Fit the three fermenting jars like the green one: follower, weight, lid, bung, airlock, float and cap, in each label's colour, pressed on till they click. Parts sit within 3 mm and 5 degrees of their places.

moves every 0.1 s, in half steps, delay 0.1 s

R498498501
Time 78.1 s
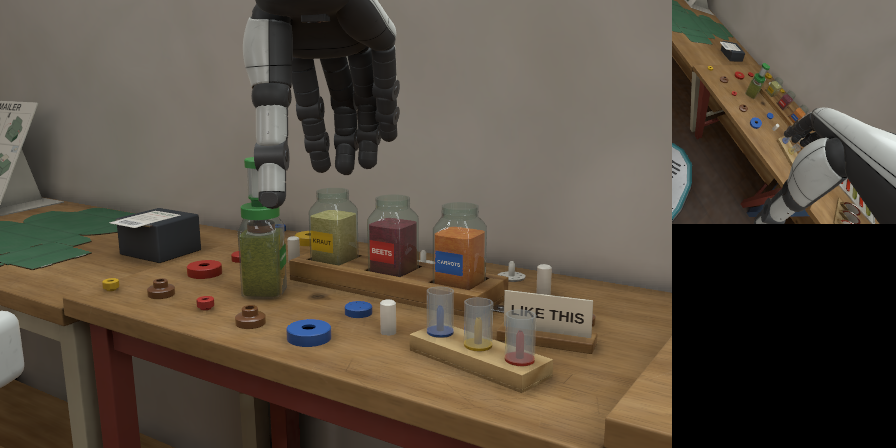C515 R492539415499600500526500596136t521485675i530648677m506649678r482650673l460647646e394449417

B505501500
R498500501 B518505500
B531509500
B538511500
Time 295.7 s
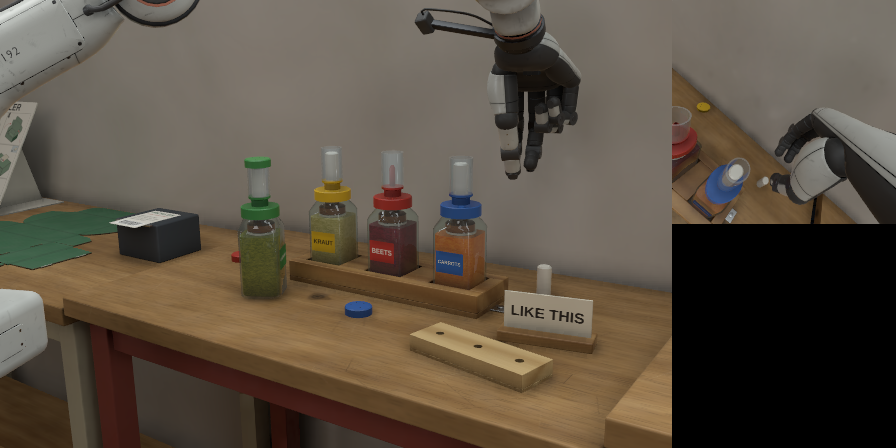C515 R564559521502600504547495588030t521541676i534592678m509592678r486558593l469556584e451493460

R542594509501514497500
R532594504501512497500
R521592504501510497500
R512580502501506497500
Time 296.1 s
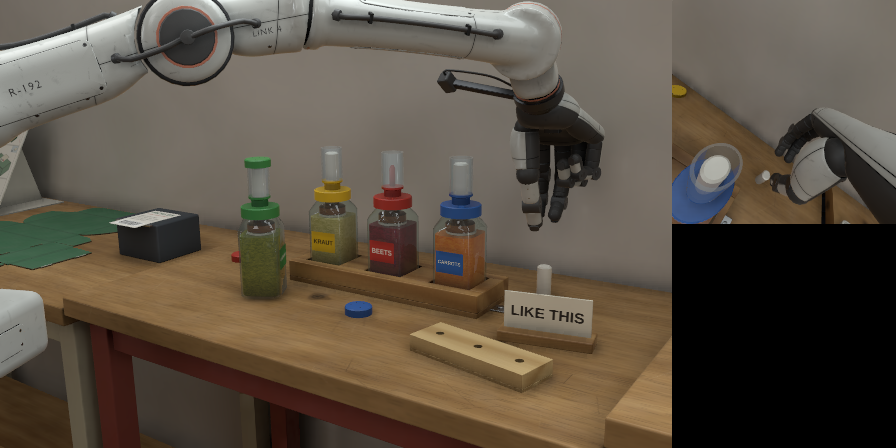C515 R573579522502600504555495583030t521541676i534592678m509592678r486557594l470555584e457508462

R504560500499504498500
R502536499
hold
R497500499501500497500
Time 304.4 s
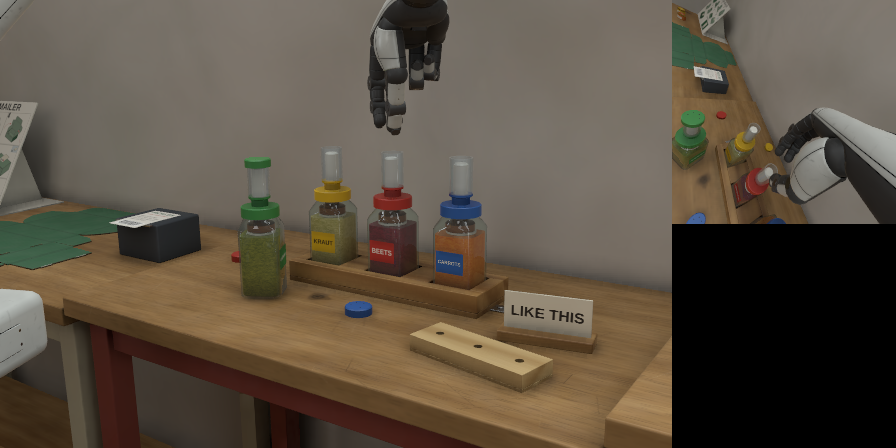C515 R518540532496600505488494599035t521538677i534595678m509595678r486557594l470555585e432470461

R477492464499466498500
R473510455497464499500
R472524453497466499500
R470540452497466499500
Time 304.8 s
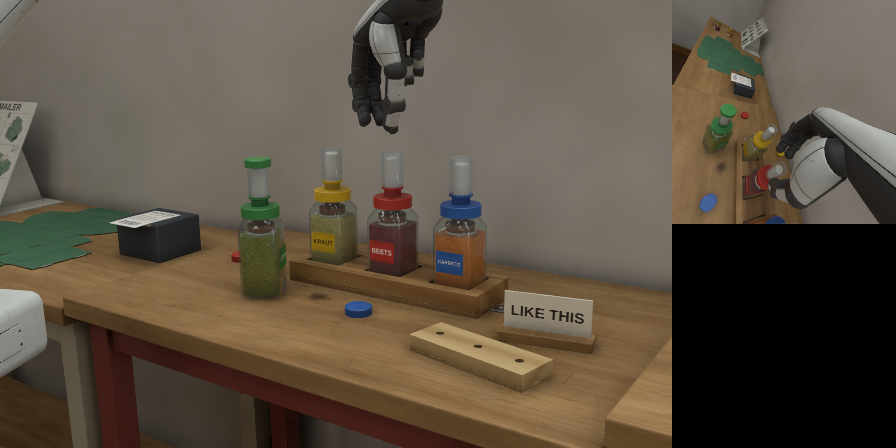C515 R514540524498600504464495593048t521532677i534601678m509601678r486557594l470555585e433472460

R469556450496464500500
R471572454496466501500
R475584460496470501500
R480594467496472500500
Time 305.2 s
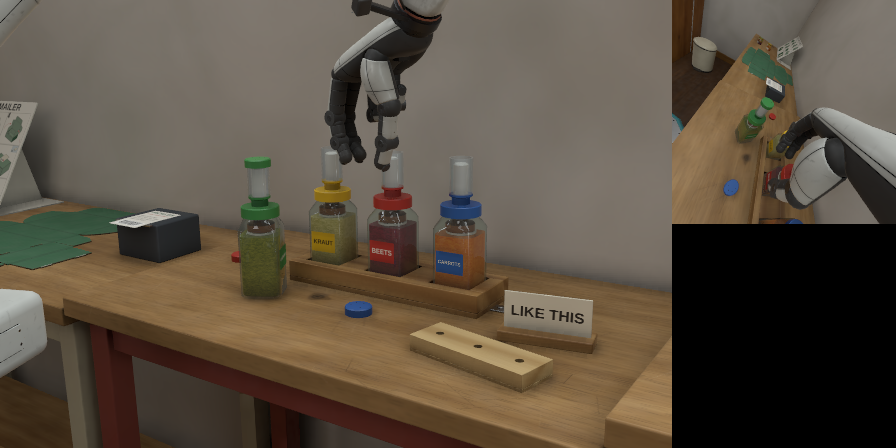C515 R508554513499600503441497581048t521532677i534601678m509601678r486557594l470555585e434472459

R482600473497476499500
R485602480498482501500
R489602483498486501500
R492596490498488501500
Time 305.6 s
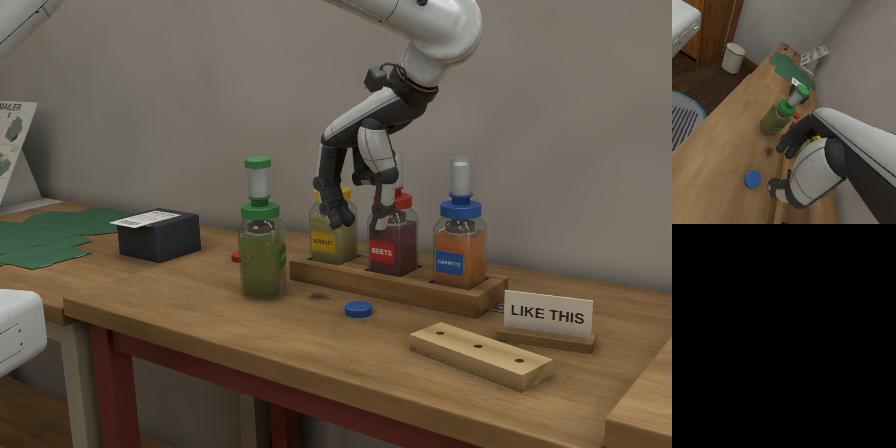C515 R505576508499600501429498570048t521532677i534601678m509601678r486557594l470555585e438476460

R493596494499490498500
R497578497499494498500
R497556497499496498500
R497534499
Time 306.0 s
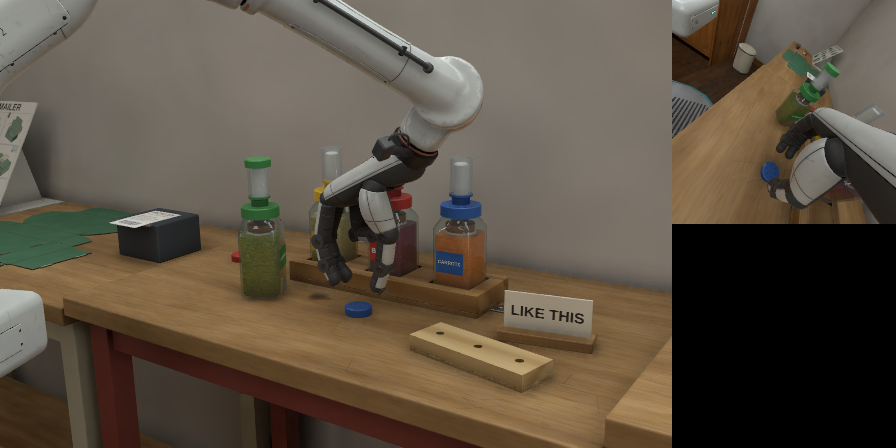C515 R504595507498600500424499565048t521532677i534601678m509601678r486557594l470555585e444484462

R497512499
R497500499
hold
hold
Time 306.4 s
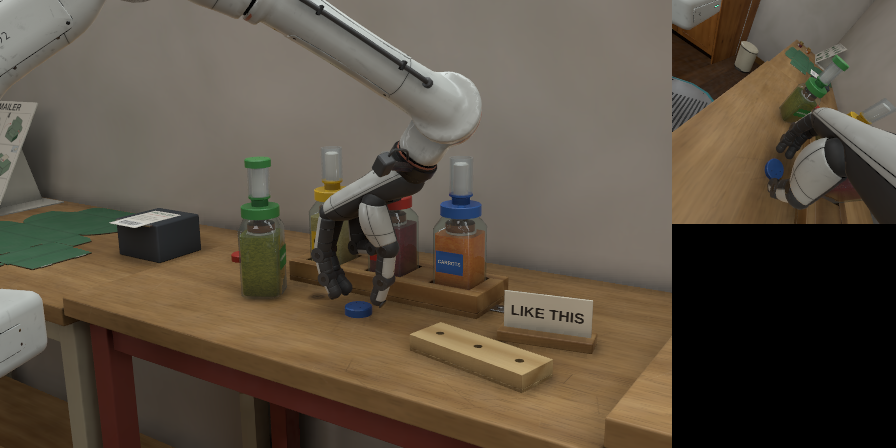C515 R504599507499600500424499565048t521532677i534601678m509601678r486557594l470555585e445486462

R499510498
R499522498
R497524499
R497516499
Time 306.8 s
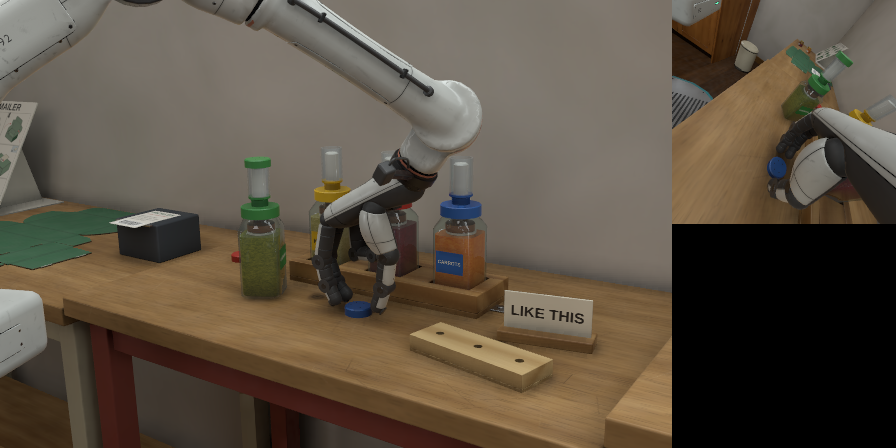C515 R504602507499600500424499565048t521532677i534601678m509601678r486557594l470555585e446487462

R497506499
R497504499
hold
Rt500504500i500496500m500497500
Rt500507500i500491500m500491500
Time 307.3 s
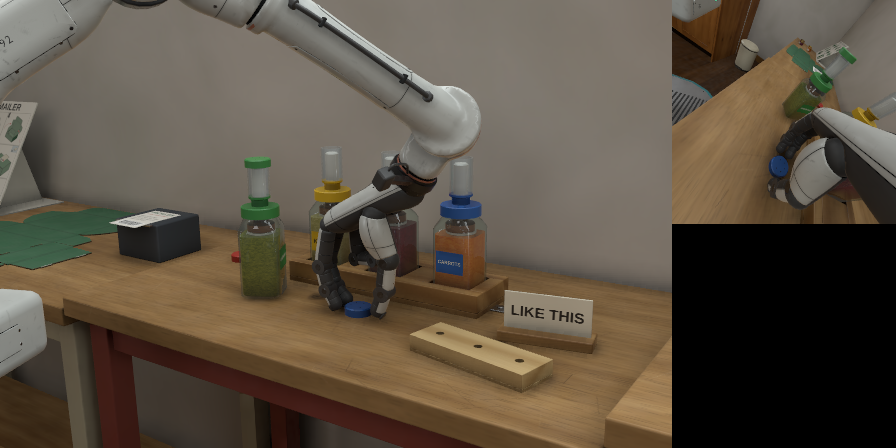C515 R504603507500600500424499565048t521532677i534601678m509601678r486557594l470555585e447488463

Ri500489500m500490500
Ri500494500m500494500
Rt500507500i500496500m500497500
Rt500502500
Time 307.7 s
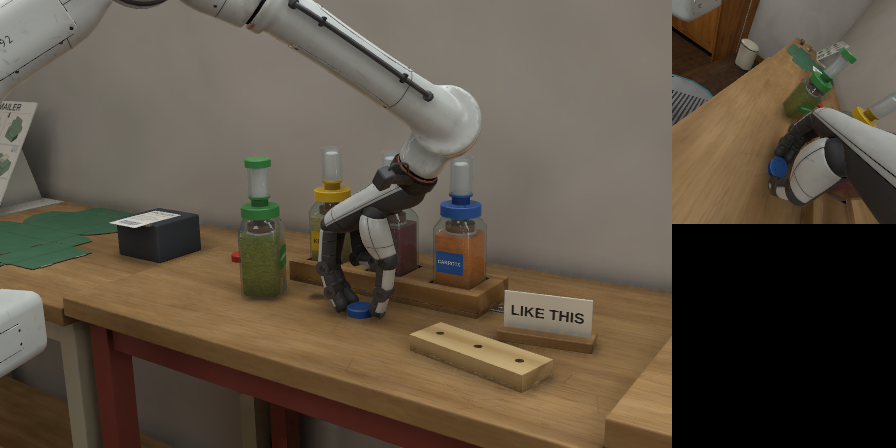C515 R504603506500600500424500565035t522536678i534592679m509592678r486557594l470555585e447488463

Rt500506498i499496499m500497499r500500499l500500499
Rt500508498i499496499m500497499r500500496l501500496
hold
R497496499t501509498i499496499m500496499r500500496l501501496
R497484499r500500496l501501496
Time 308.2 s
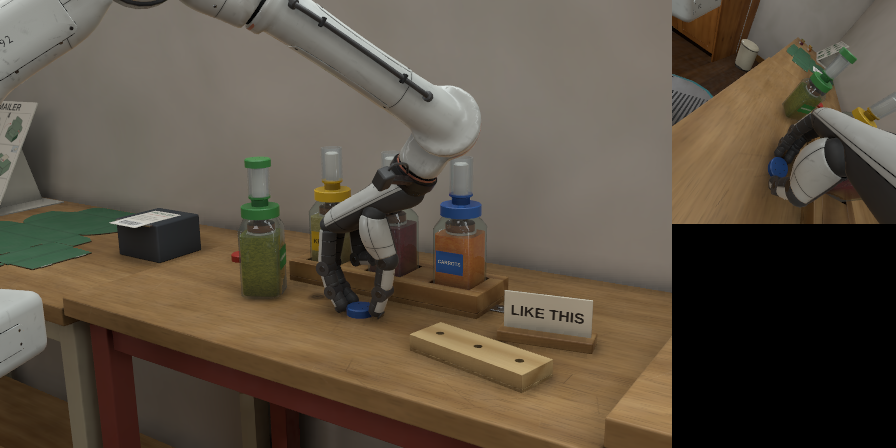C515 R504603506500600500424500565033t521536677i534590678m509591678r486557590l470555581e447488463

R497462499503502501500r500500496
R498440501500504500500r499501496l500501497
R500420500500508500500r499501496l500501497
R503406501501510502500
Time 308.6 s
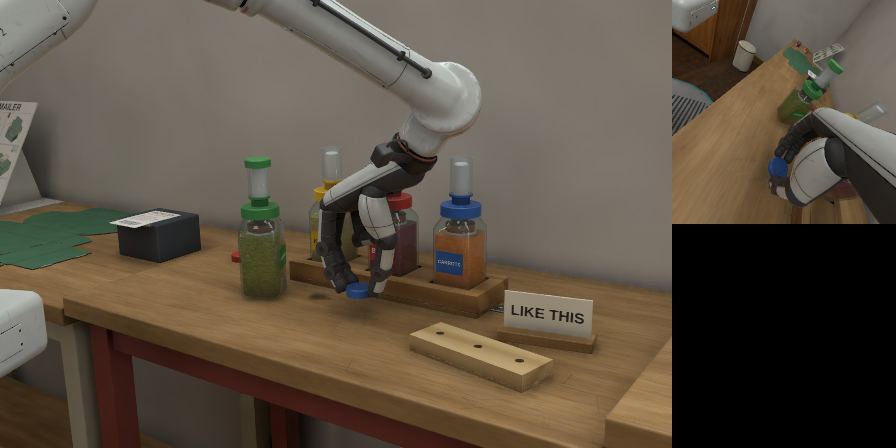C515 R504594507500600501425499566032t521537676i534591678m509590678r486557585l470557577e444484462

R506394500500514500500r500501497l500501498
R510396503500518500500
R517394504500522500500
R524400506501524502500r499502499
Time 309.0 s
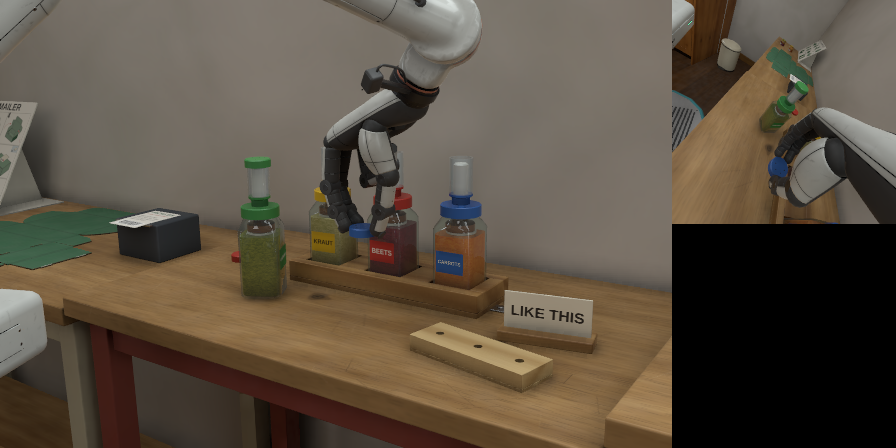C515 R506571507500600501434499575032t521537676i534591678m509590678r486558582l469558575e438476459

R531402507501528502500
R534412510500532500500
R539424512500536500500
R541440511500536500500
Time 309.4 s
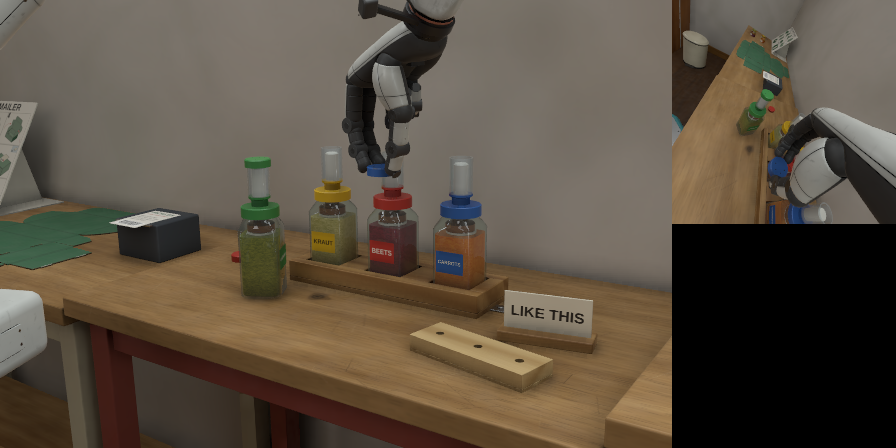C515 R514551509499600501452499588032t521537676i534591678m509590678r485560582l469558575e436473457

R543454511501536497500
R544464513501536497500
R544474513501536497500
R546484512501536497500
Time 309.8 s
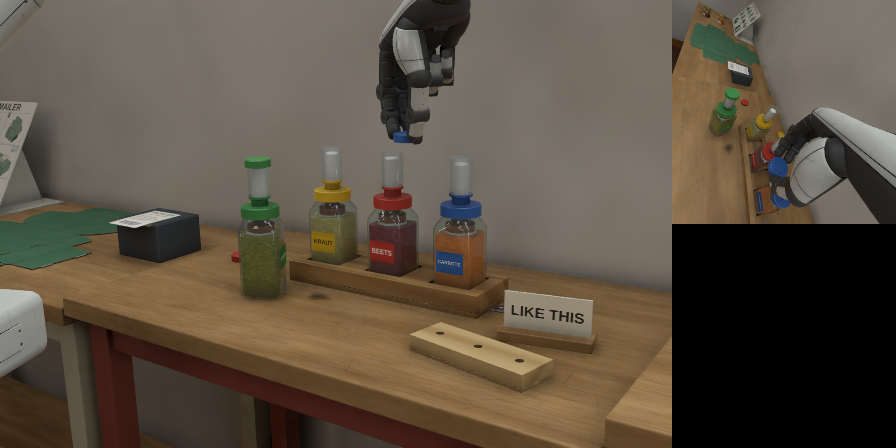C515 R524541512499600501478499598032t521537676i534591678m509590678r485560582l469558575e436473456

R545492510501536497500
R543498511501536497500
R541504511501536497500
R539512512501536497500
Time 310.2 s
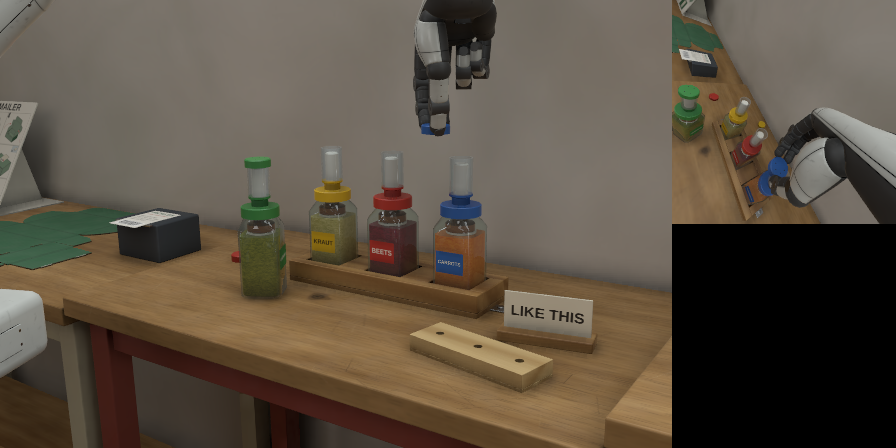C515 R534540515498600501506499600032t521537676i534591678m509590678r485560582l469558575e437474456

R534520510502536495500
R529526508500534496500
R517528504500524496500
R507530501501514497500
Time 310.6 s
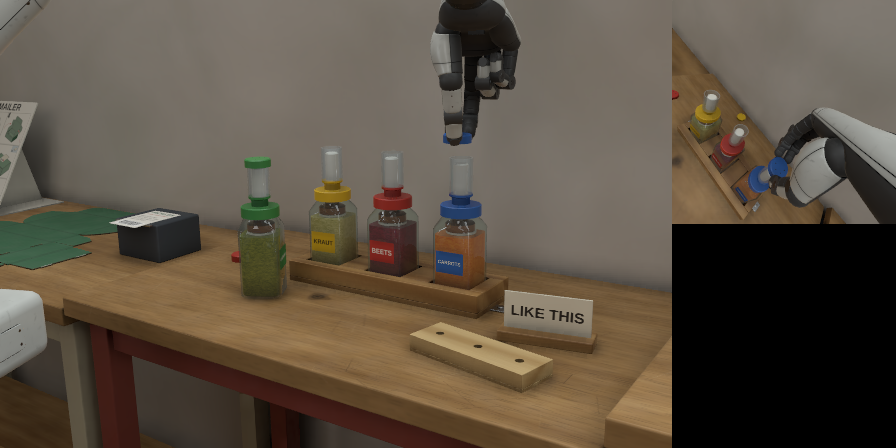C515 R541544517499600501531499595032t521537676i534591678m509590678r485560582l469558575e437474457

R500518500501506497500
R497506499
hold
hold
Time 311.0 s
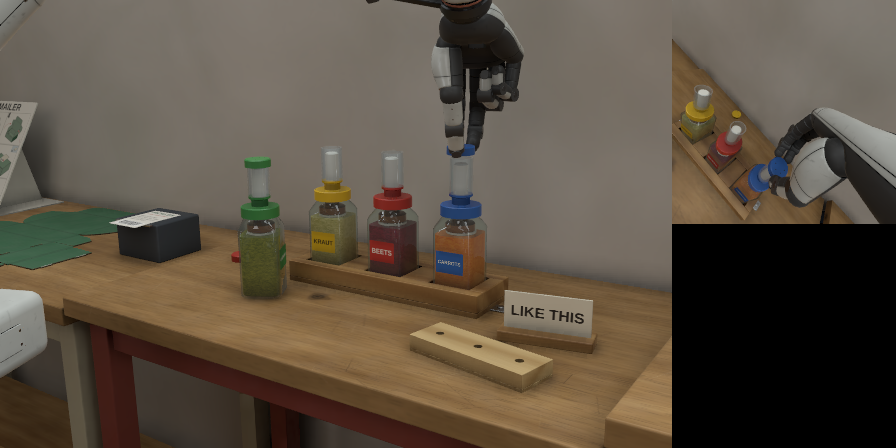C515 R542548517500600501535499594032t521537676i534591678m509590678r485560582l469558575e436473457

R496498495512500493500
R494500491523500488500
R493502488524500490500
R494504491519500493500
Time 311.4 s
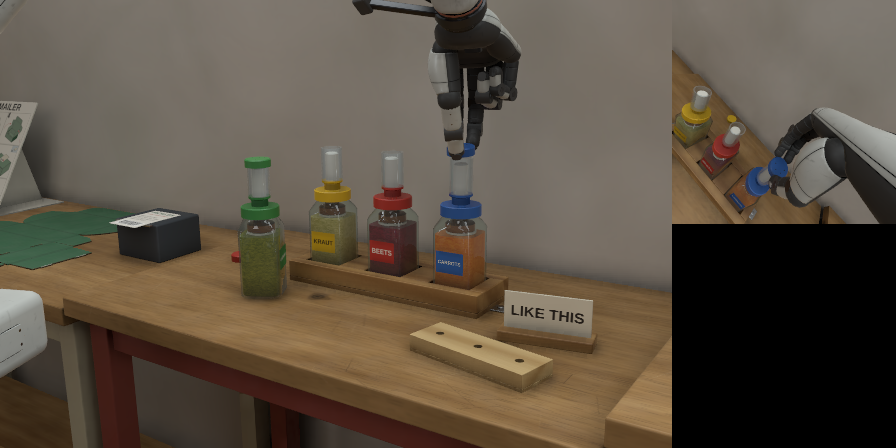C515 R542548516506599512534487593032t521537676i534591678m509590678r485560582l469558575e433469454

R499504496511500496500
R501500502502500499500
R499502509487500505500
R500506511476500510500
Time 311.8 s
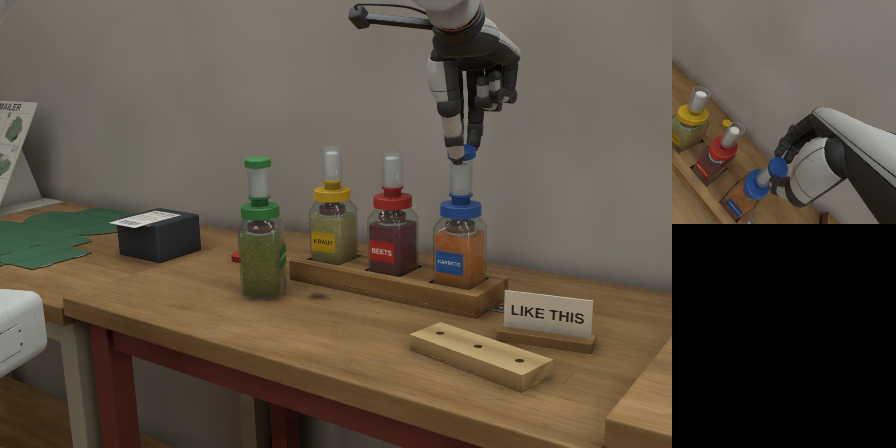C515 R542549516507598517534481592032t521537676i534591678m509590678r485560582l469558575e431468452

R501506508476500510500
R500506504481500506500
R498500501490500502500
Rt500507499l500500499
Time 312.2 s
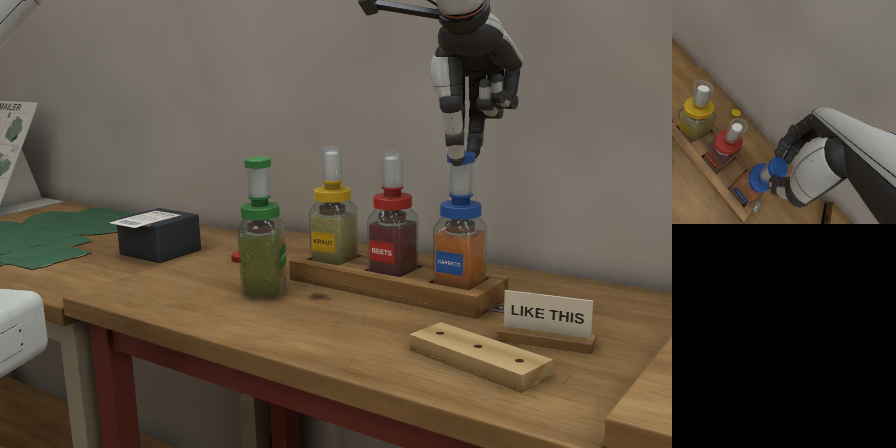C515 R542551517501600501534498594032t521537676i534591678m509590678r485560582l469558575e435472457

R497498499
hold
Rt500506499i500497499
Rt500502500i500499500m500499500
Rt500499500i500501500m500501500
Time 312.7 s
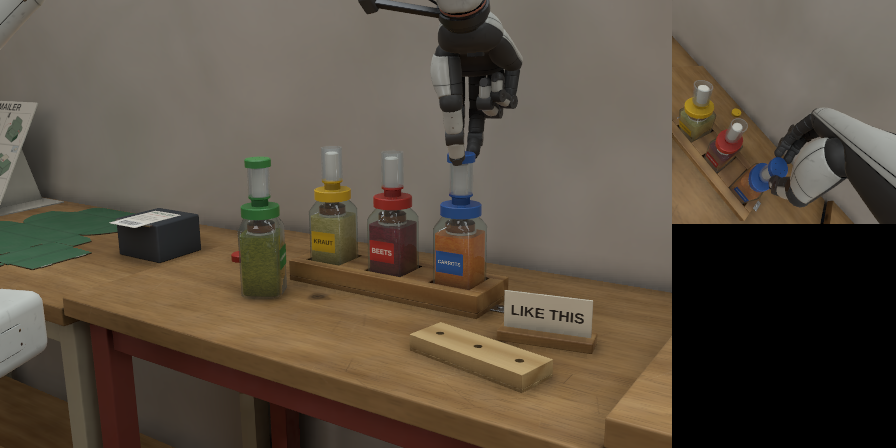C515 R542551517501600501534498594033t521536677i534590678m509590678r485560581l469558574e435472457

Rt500499500i500502500m500502500
Rt500498500i500502500m500502500
Rt500498500i500503500m500503500
Rt500495500i500507500m500506500r500499502l500499502
Rt500498500m500507500r500500505l501498505
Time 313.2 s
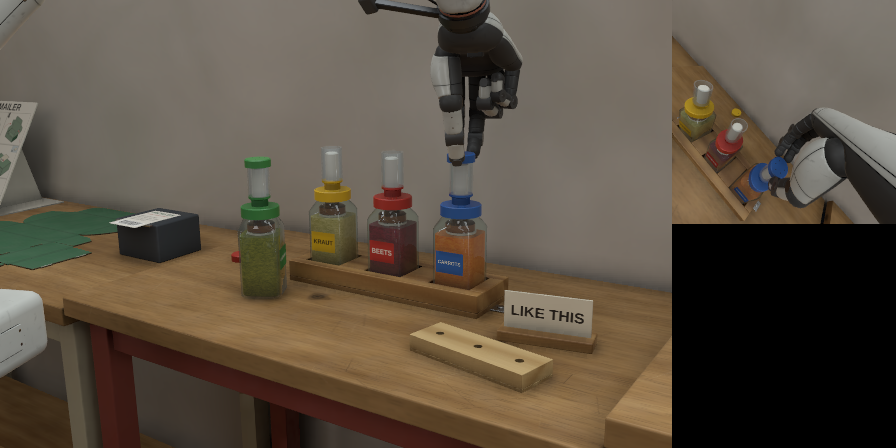C515 R542551517501600501534498594038t521534677i534593678m509593678r485560581l469558574e435472457

Rt501500500r500500506
Rm500502500r500499505
Rt500502500r500500504l501500502
R497490499t500501500r500500503l501500502
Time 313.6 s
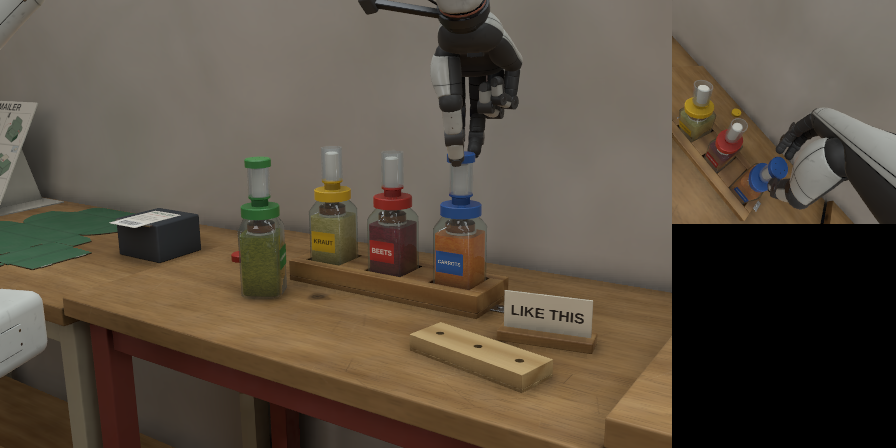C515 R542551517501600501534498594046t521533677i534599678m509600678r485559587l469556579e435472457

R497480497504500499500t500504500i500496500m500496500r500498506l501499506
R494478491510500498500t500509500i500491500m500491500
R494482485512500497500t500513500i500487500m500487500
R495490487508500499500t500512500i500489500m500488500
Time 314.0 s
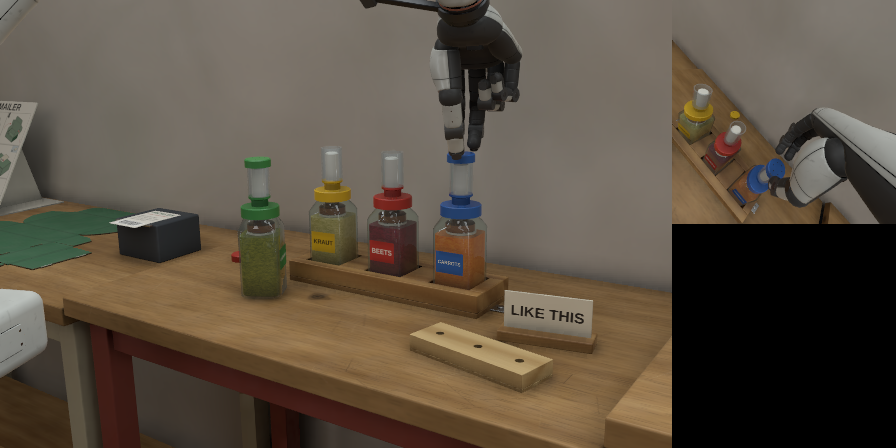C515 R542548517502600505534495594038t521537677i534595678m509596678r486557593l470555584e434471456

Rt500503499i499497499m500497499r500500499l500500499
Rt500501500i500497500m500497500l501500500
Rt500504500i500496500m500496500
Rt500503500i500496500m500495500l501500500
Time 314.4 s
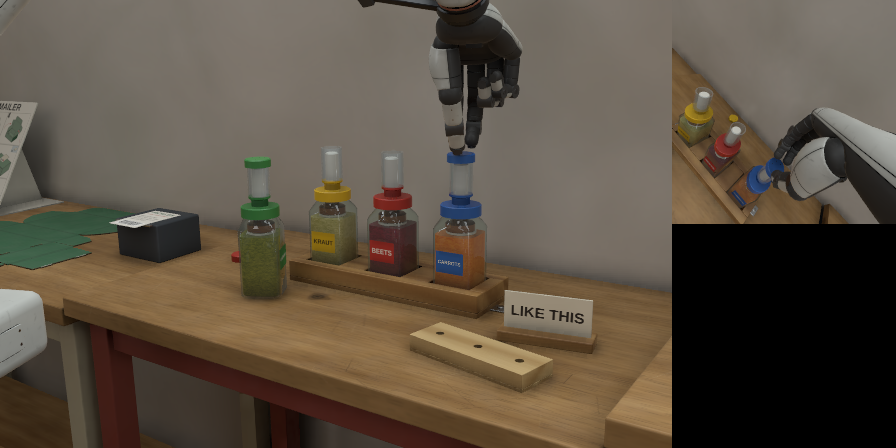C515 R542547516503600508534491594019t521546676i533586678m509586678r486557594l469555584e433470454

Rt500505500i500494500m500494500
Rt500505500i500495500m500494500
Ri500495500m500494500
Rt500505500i500494500m500494500
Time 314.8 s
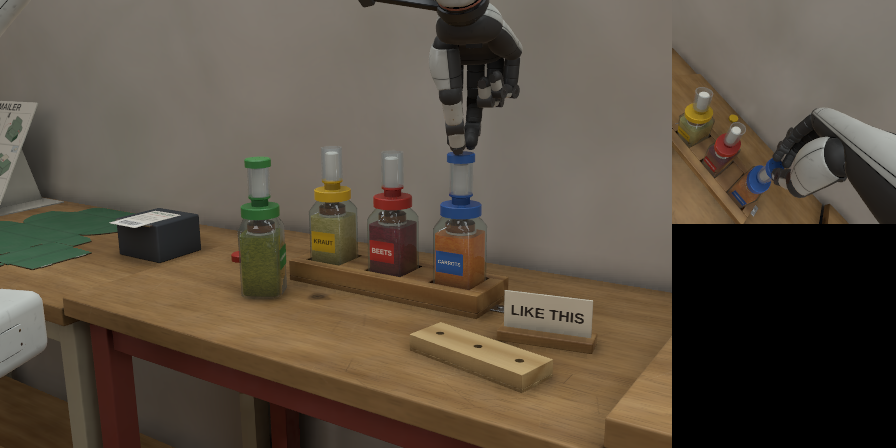C515 R542547516503600508534491594007t522551677i534580678m509579678r486557593l470555584e433470454

Rt500505500i500495500
R497506499t500505500
R497514499t500501499m500499499
R497522499t500504498i499497499m500497498r500500499l500501499
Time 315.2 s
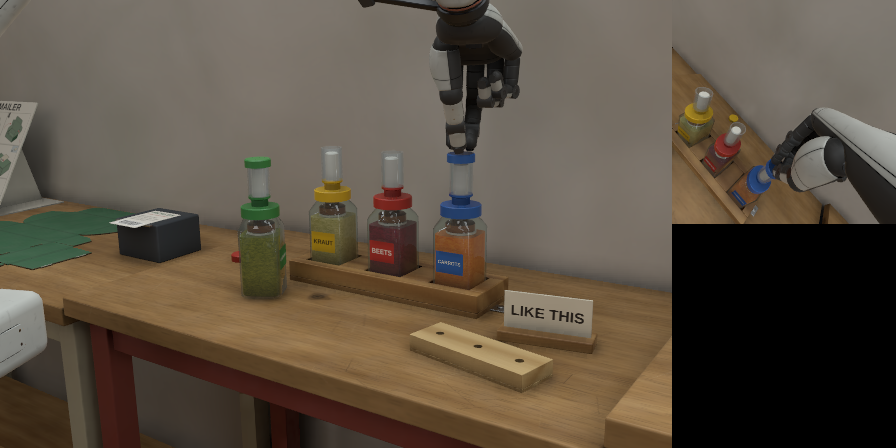C515 R542547516503600508534492594000t522557677i534574678m509574679r486557593l470555584e433470454

R497534499t500508497i499495498m499496498r500500496l500501497
R497546499t500511497i498494498m499495498l501501496
R498558501r500500496l501501496
R498560501r500500496l501501496
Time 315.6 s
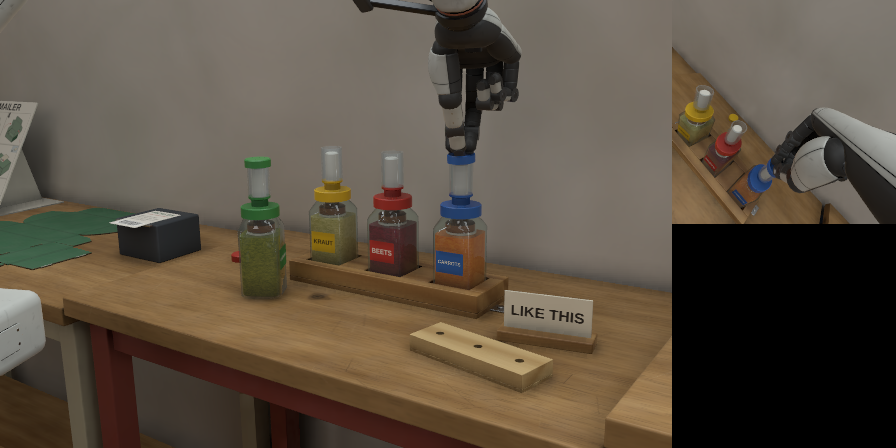C515 R541548515503600509535491593000t522559675i534573678m509572677r486557590l470556582e433470454

R501560502498500501500t500508498r500501496
Rr500501496l500501497
Rr500501496l500501497
R501558504
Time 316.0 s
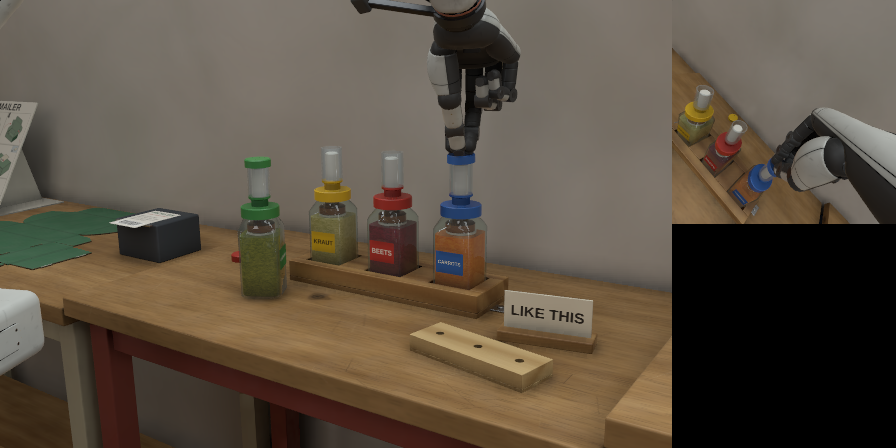C515 R541548515504600509535490593000t522560675i533574679m508572677r486557586l470557577e433470454

R501544504r500501496l500501497
R501530504
R501516504
R500504504r499502498l500501498
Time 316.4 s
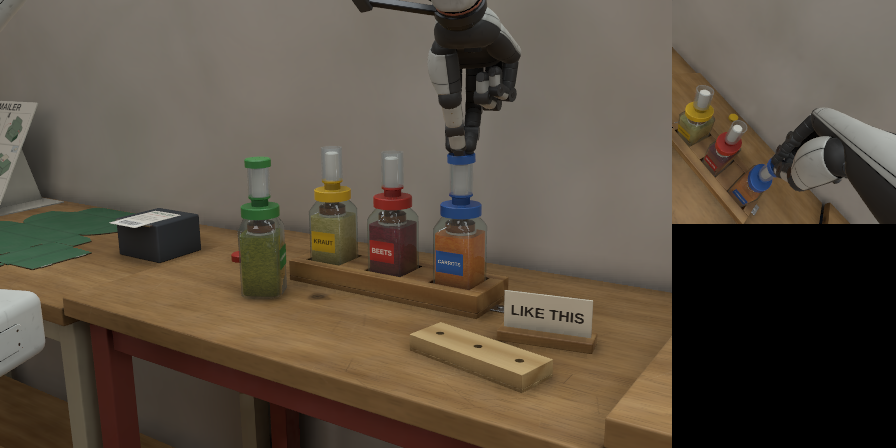C515 R541548515503600508535491593000t522560676i533573679m508572677r486558581l469559574e433470454

R500492504
R499484503i499495498m500497498l500500499
R498484501t500502498i500501499m500502499r500499502l501499502
R497486499t500491500i501510500m501512500r500499505l501497507
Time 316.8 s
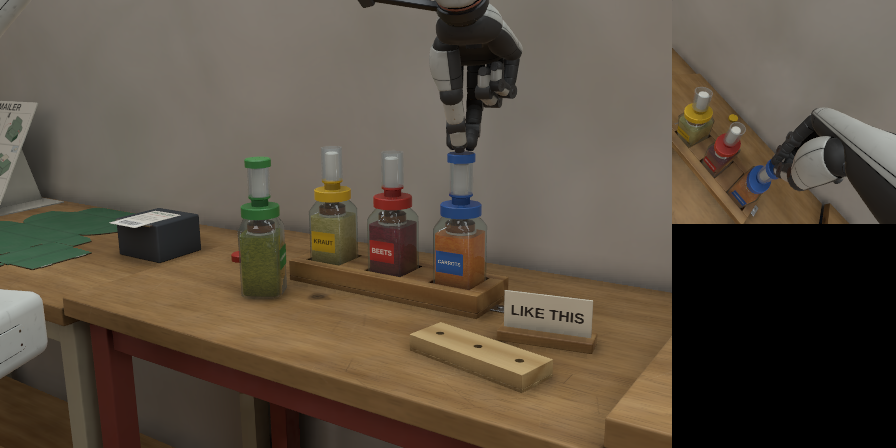C515 R542547516503600508535492593000t522560676i533573678m508572677r485560580l468560572e433470454

Rt500483501i502517500m500518501r500498511l502496509
Rt500483501i500516500m500516501r500499507l501497509
Rt500489501
R497498499r500500503
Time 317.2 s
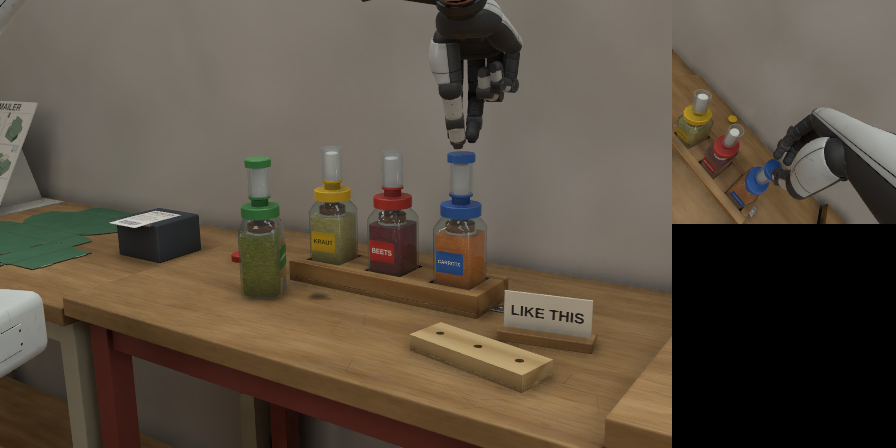C515 R542545516503600508535491593021t522546676i535588678m509588678r486558589l470555581e433470454

R494496500m500501500l501500502
R477482513500496500500t500494500i500506500m500506500r500500503
R457470528498494501500t500490500i500510500m500510500r500500503
R435474543497494499500
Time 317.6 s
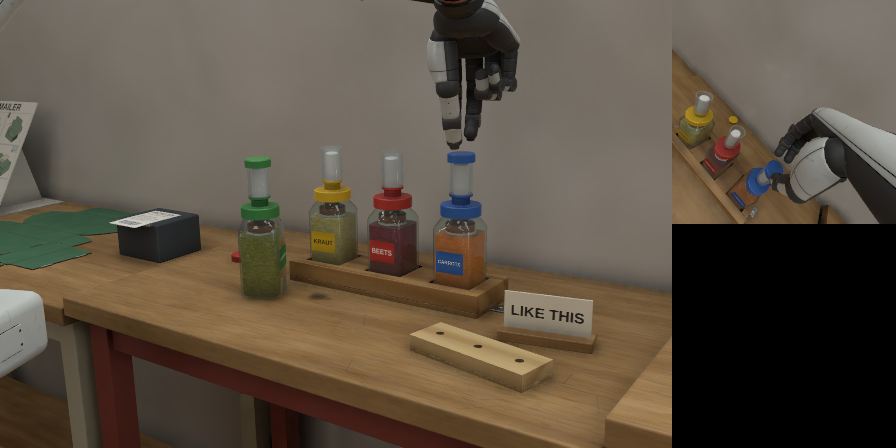C515 R540544517503600508534491594030t522541677i533592678m509592678r486558592l470555584e432469455

R418484554498492501500
R411494562498492501500
R412502561498494501500
R414508558498494501500
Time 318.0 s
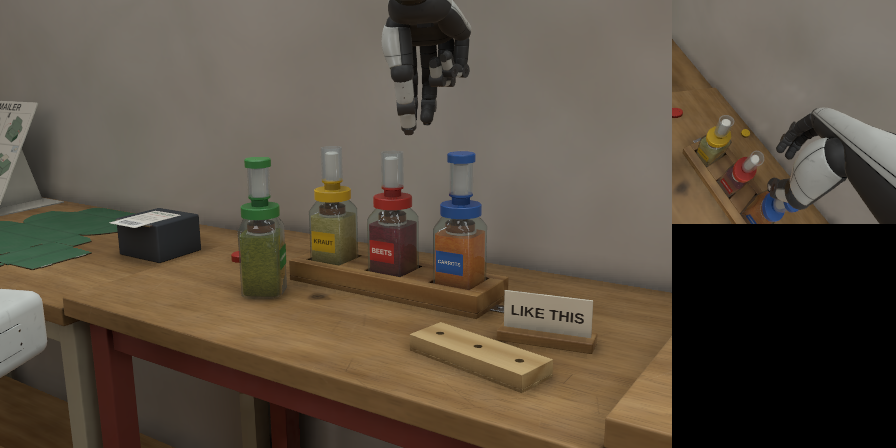C515 R524540528503600507528493596048t521532677i534601678m509601678r486558594l470555585e421461457

R412510559499492503500
R414512558499494503500
R415518558498494501500
R412522559498494501500
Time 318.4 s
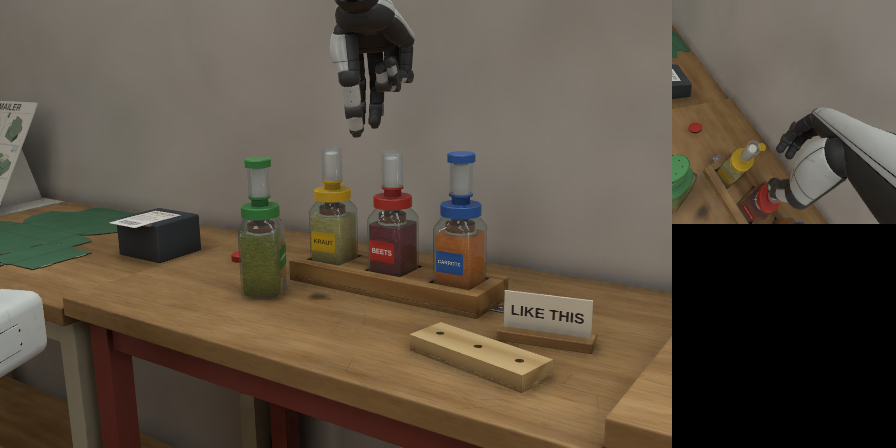C515 R505543541502600505524495597048t521532677i534601678m509601678r486558594l470555585e411457459

R415526558500494500500
R418530554501494502500
R418536554501494502500
R420542554500494500500
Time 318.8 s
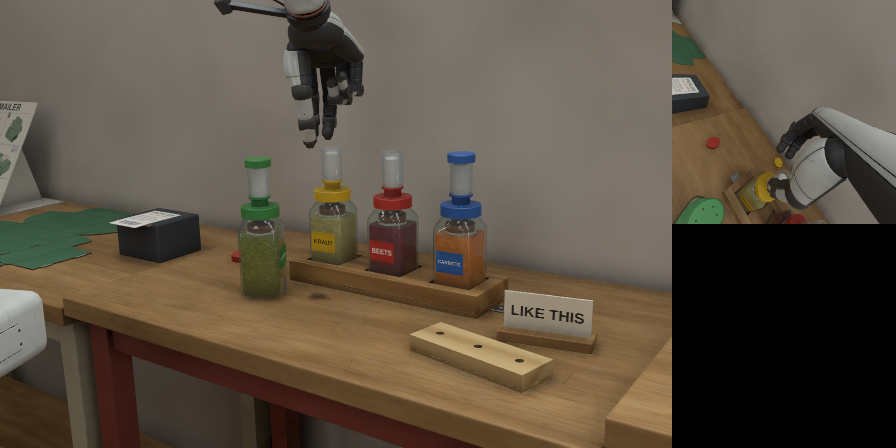C515 R487549554502600504520496598048t522532677i534601678m509601678r486558594l470555585e404454461

R422546553500494500500
R430552550501494502500
R432560547501494502500
R435570543498494501500
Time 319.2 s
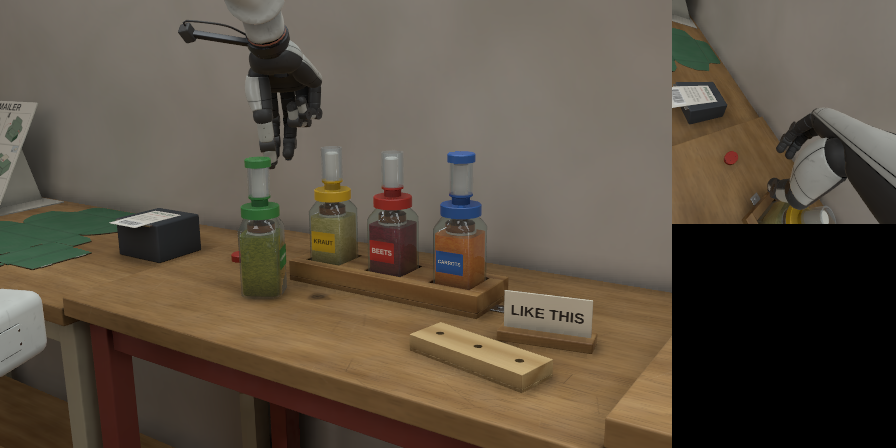C515 R470559566501600503515497599048t522532677i534601678m509601678r486558594l470555585e401454465

R444576538500496500500
R453584532501496502500
R461590526501496502500
R473594519502496499500
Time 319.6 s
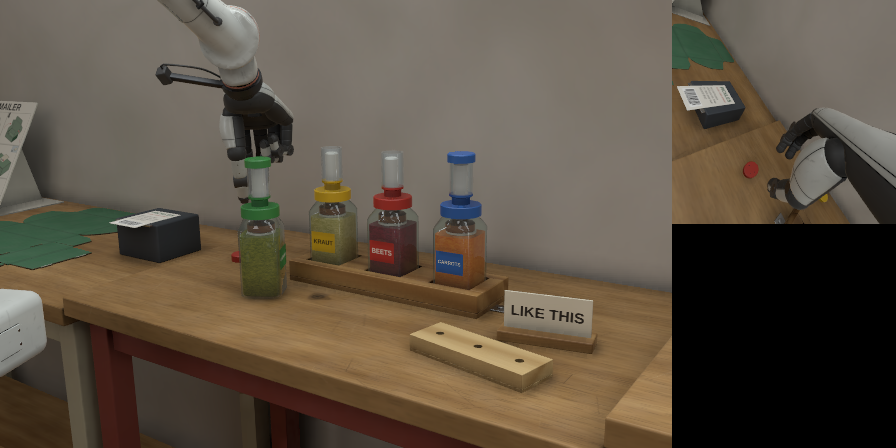C515 R457576575500600501512499599048t522532677i534601678m509601678r486558594l470555585e402458473

R483592511502496499500
R493572505
R498548501
R499524498
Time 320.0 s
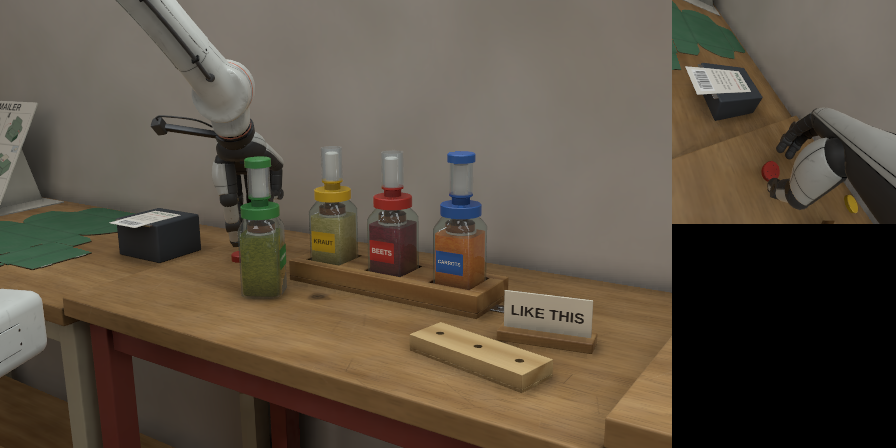C515 R453596578500600500509500600048t522532677i534601678m509601678r486558594l470555585e407464482

hold
hold
hold
hold
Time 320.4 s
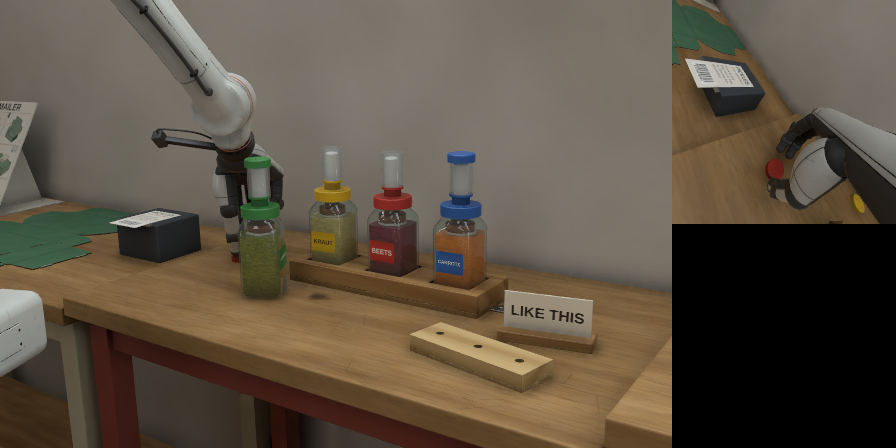C515 R453599578500600501509499600048t522532677i534601678m509601678r486558594l470555585e408465483

hold
hold
R502498499
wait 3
R499486498t500507500i500495500m500495500
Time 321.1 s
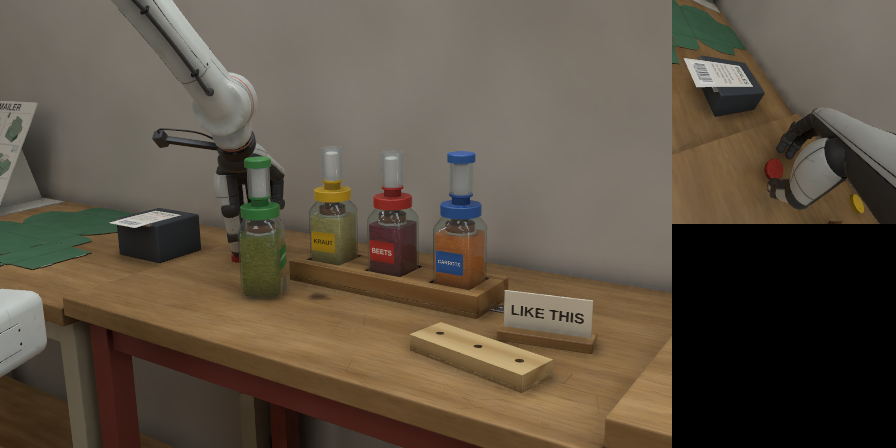C515 R453599579500600501509499600048t522532677i534601678m509601678r486558594l470555585e408465483

R500472496t500513500i500490500m500489500
R502450495t500513500i500489500m500488500
R504432494500502500500t500511500i500488500m500488500
R513414488t500501499i500499500m500499500r500500499
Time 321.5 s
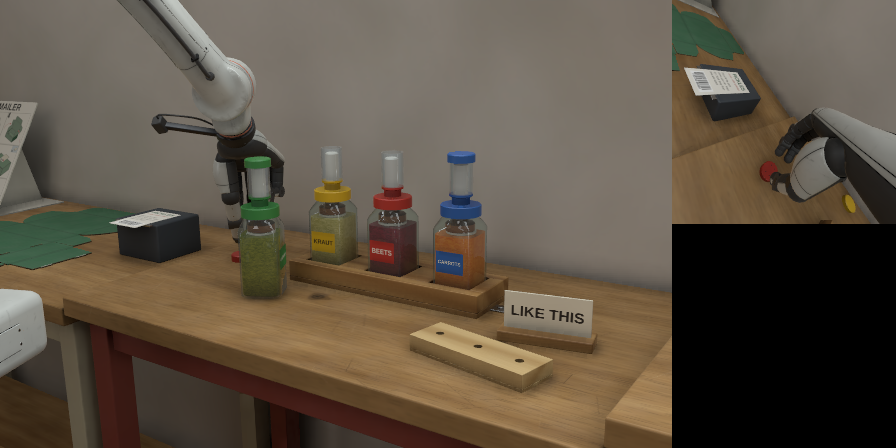C515 R454591578501600502509498600025t522544677i534591678m509590678r486558594l470555585e406463481

R522402480500504500500t500506498i500497499m500498499r500500497l500501498
R533402474t500502500i500497500m500498500r500499500l500501500
R541408468500504500500t500502500i500497500m500497500
R552416462500504500500t500503499i499497499m500497499r500500498l501500498
